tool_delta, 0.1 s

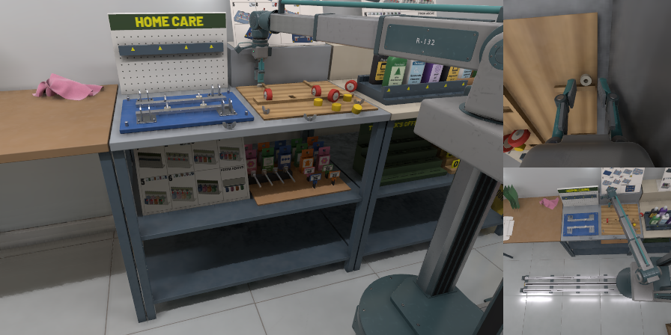R 37 356 1435, 0 100 0, -26 0 97, 38. Base. Camera 1202, 1 49 87, 100 -1 0

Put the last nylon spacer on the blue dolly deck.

R505498515
